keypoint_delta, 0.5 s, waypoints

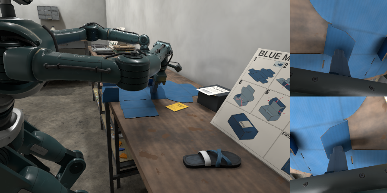R 50 294 832, -9 93 37, 20 38 -90, 0. L 15 294 1011, 9 92 -37, 19 -38 -90, 0. Base. Camera 339, 1 37 93, 100 -2 0

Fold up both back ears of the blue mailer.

R490518546514520443514510441 L510518455488520555488510557
